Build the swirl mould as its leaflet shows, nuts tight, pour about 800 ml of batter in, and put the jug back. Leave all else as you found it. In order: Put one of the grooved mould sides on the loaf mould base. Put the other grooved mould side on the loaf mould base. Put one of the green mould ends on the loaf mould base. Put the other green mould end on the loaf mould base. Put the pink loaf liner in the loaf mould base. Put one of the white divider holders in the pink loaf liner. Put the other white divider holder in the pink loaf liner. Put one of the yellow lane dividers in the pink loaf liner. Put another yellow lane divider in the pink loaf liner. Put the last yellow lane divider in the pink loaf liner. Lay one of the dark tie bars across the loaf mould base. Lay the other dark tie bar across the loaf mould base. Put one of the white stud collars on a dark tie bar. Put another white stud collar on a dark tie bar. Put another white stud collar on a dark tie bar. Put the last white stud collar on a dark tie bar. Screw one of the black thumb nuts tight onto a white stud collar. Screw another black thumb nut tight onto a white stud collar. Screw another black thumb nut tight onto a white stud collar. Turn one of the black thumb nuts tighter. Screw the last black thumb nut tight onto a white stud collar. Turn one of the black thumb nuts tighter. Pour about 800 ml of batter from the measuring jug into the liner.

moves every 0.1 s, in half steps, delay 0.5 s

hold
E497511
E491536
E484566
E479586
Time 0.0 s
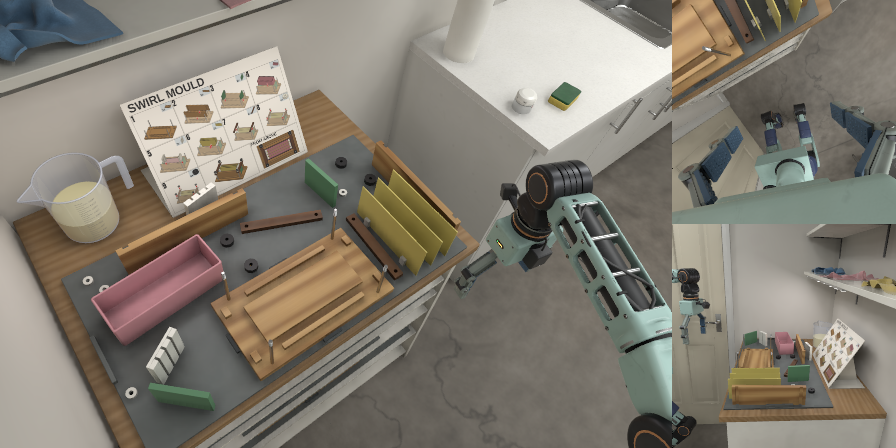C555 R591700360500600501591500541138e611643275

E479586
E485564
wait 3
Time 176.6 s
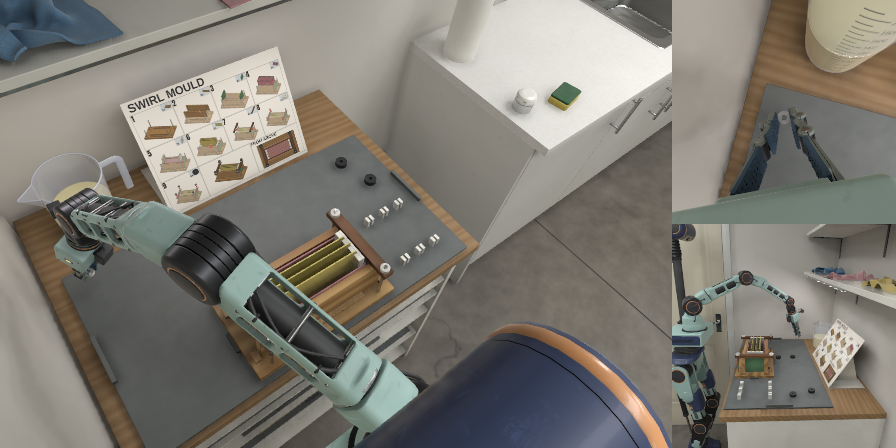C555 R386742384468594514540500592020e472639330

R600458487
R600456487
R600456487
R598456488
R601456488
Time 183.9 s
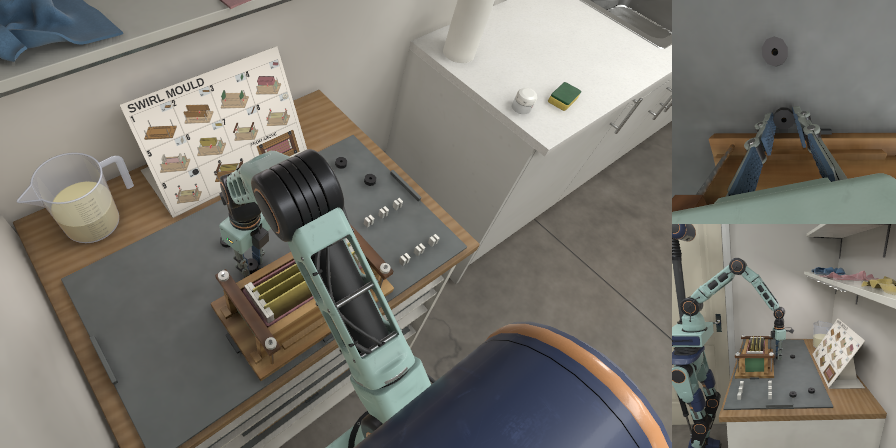C555 R471755397499600501562500578031e499622343

Re473504483
R498500499e467506481
Re466508479
R499492502
R499476502e492492481
R500454500e502478477
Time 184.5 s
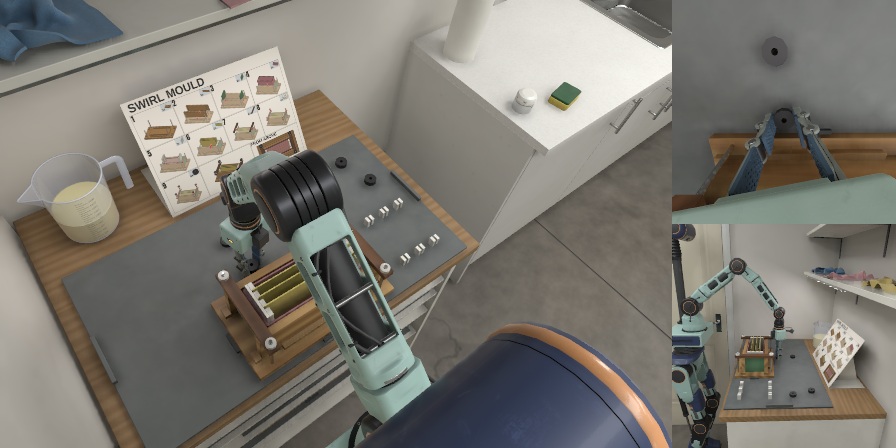C555 R471756397499600500562500578030e496622341

R500430497
R502410497498498499500
R503402490498494499500
R507402478498484499500
R513412460498470499500
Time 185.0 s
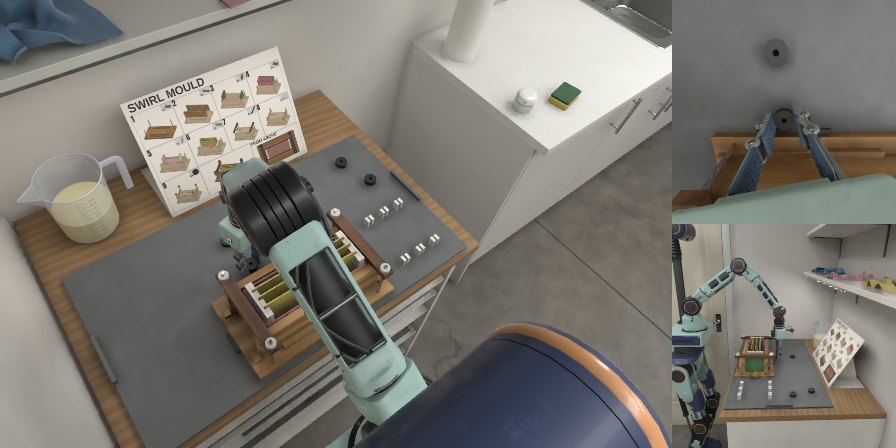C555 R471753398499600501562500578030e492622337

R517424443500456500500
R522444424500442500500
R524460411498432499500
R526470405500426497500
R528476401500424497500
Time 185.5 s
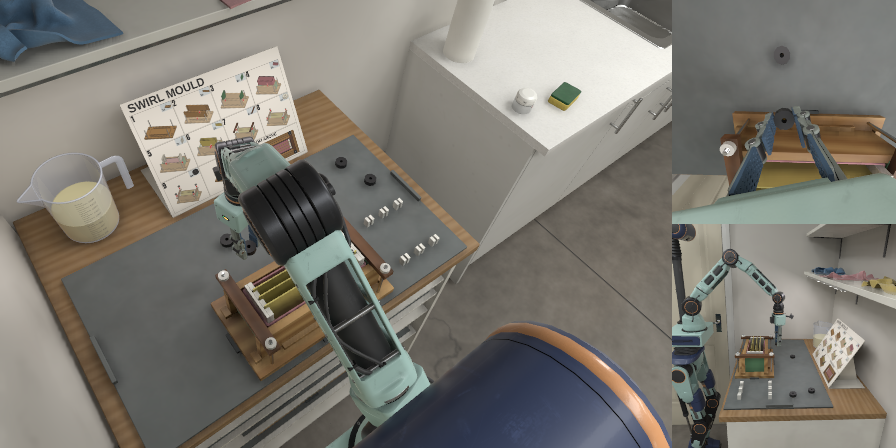C555 R472730395499600501558500582030e498610327

R530478403498426499500
R529476404497426498500
R527476403497426498500
R525482406498430499500
R523494415498436499500
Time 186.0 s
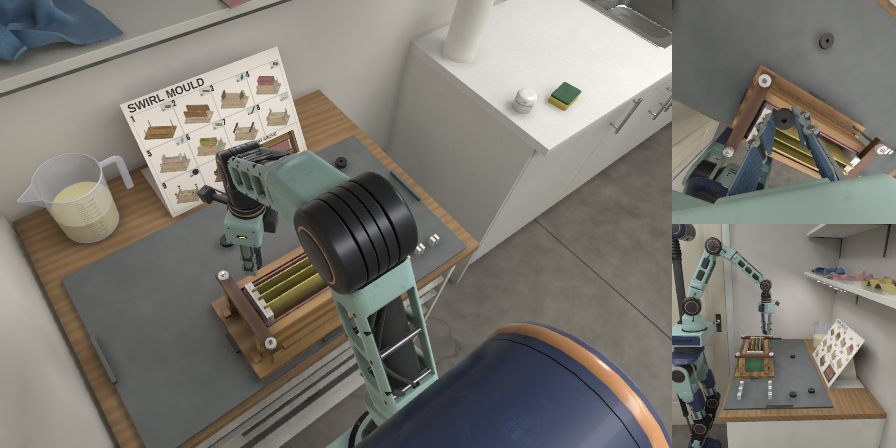C555 R477716374499600501506499600030e515595311

R519512434497448498500
R511536461497468498500
R503548482497486500500
R502544494
R501526498
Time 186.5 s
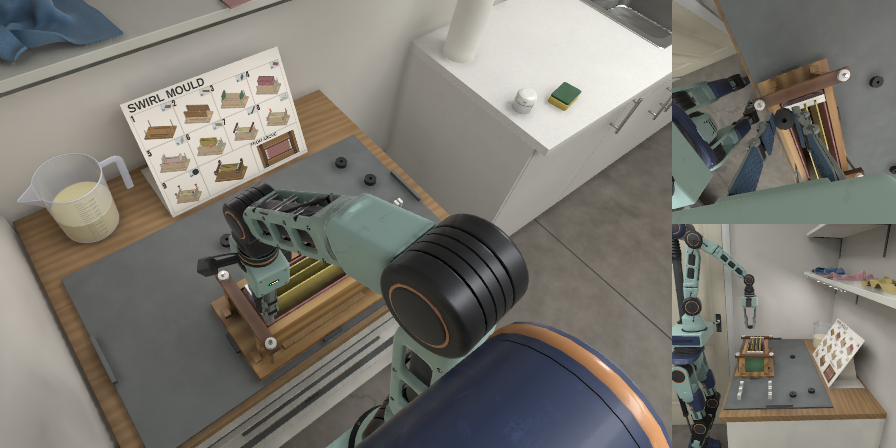C555 R485710348499600502441498581030e534589294

R501512498
hold
hold
hold
R499504502
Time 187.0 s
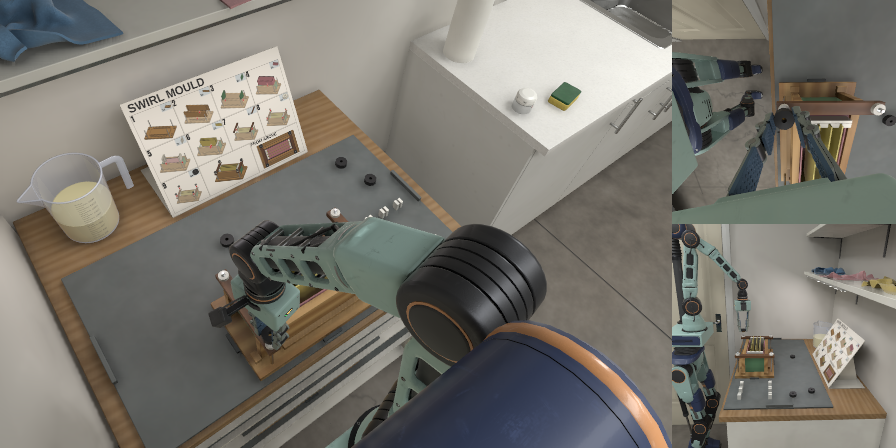C555 R487718338500600500422500562030e534589293

R497508500503500500500
R497510500
R497510500500506500500
R500506500500544500500
R500502500502586501500
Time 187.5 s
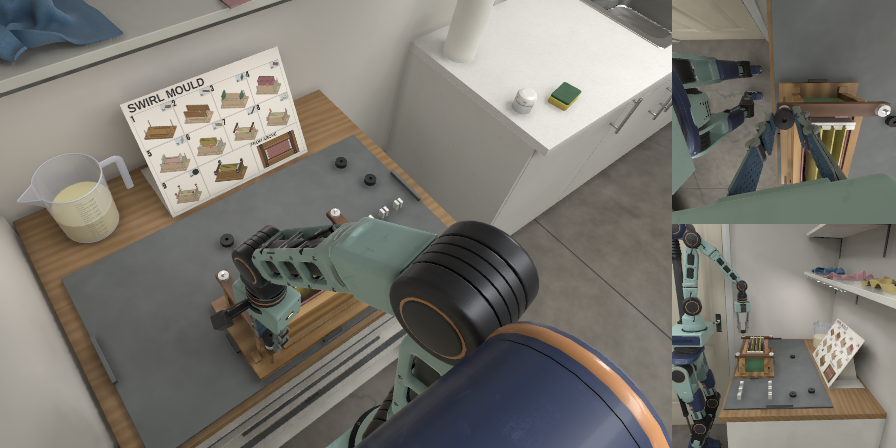C555 R487720338499600500422499563030e534589294

R500500500502606501500
R500500500502608501500
R500500500502608501500
R500500500502608501500
R500500500502608501500
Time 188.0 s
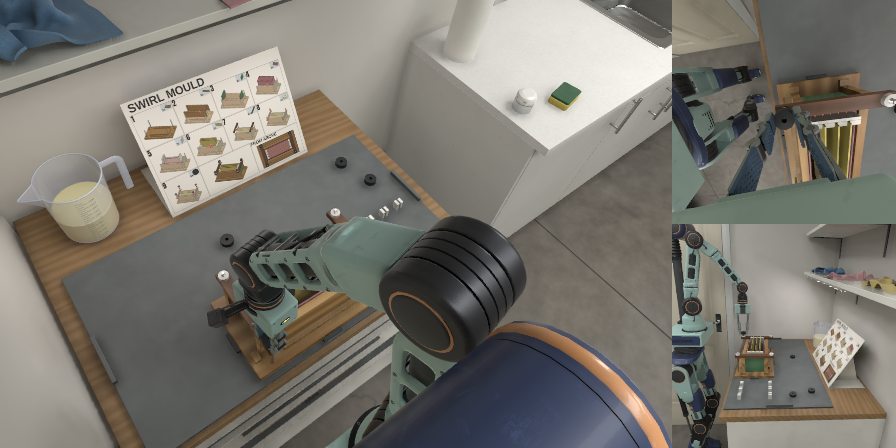C555 R487722338500600501446499584030e532589295

R501500498502608501500
R501500498502608501500
R501500498502608501500
R500498497502606501500
R500498497502608501500
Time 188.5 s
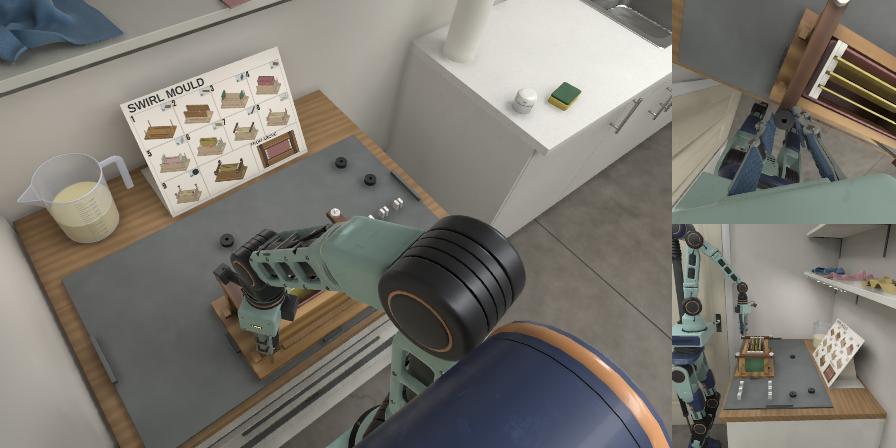C555 R487722338500600500534500594030e531589295

R500498497502610501500
R500498497500608500500
R497498498500608500500
R497498498502606501500
R497498498502608501500
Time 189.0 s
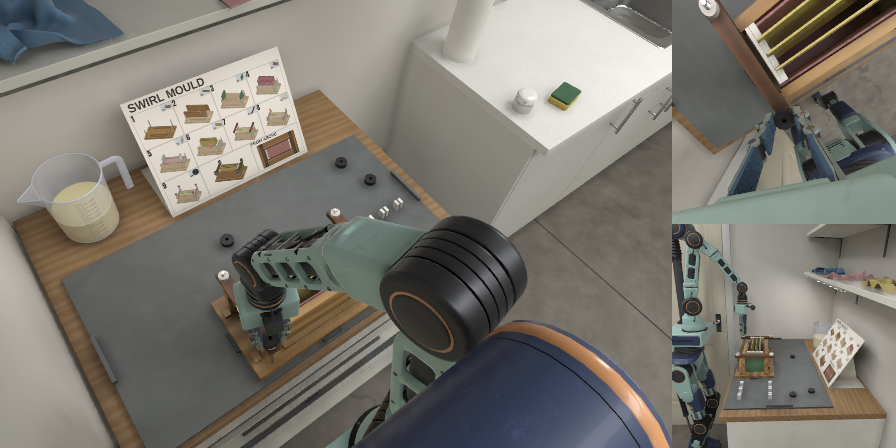C555 R487722338499600501598500522030e532589295

R497498498502608501500
R497498498502610501500
R496498499502610501500
R496498499502608501500
R496498499502600501500
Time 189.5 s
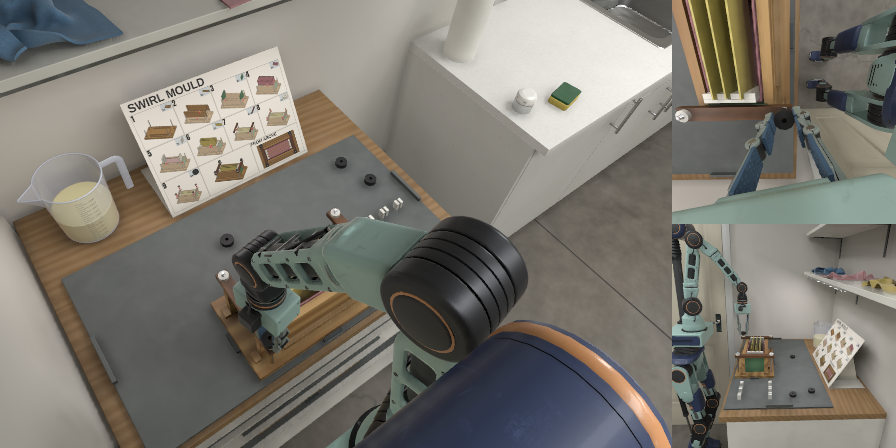C555 R487722338500600501571501430030e532589295

R496492499502564501500
R497488500502522501500
hold
hold
R496492502502484501518
